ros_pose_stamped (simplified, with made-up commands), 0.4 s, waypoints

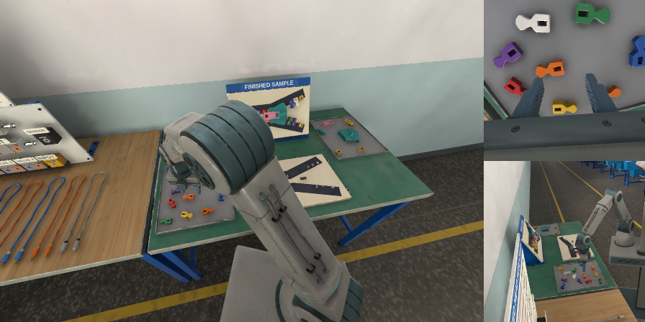R 320 441 67, 0 0 -100, 13 -99 0, 53. Base. Head 12 49. Camera 0 167 668, 65 14 -75, 21 -98 0
pose: {position: {x: 0.3203, y: 0.4411, z: 0.0674}, orientation: {x: 0.998, y: 0.067, z: -0.001, w: 0.001}}
gripper: {position: 0.0533}
base: {forward: 0.0000, left: 0.0000, turn_left: 0.000}
head: {pan: 0.209, tilt: 0.850}

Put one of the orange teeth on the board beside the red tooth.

pose: {position: {x: 0.3123, y: 0.4621, z: 0.0508}, orientation: {x: 0.993, y: 0.119, z: -0.003, w: -0.003}}
